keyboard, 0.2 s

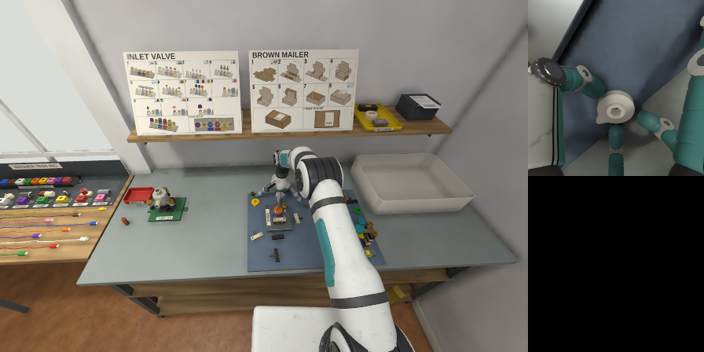R 84 843 705, 0 100 0, 19 0 98, 49, tips 0 -32 133, 113 -37 129, 19 26 133, -19 26 133, -113 -37 129. Base. Camera 857, 0 71 71, 100 0 0

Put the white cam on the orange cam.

> f1
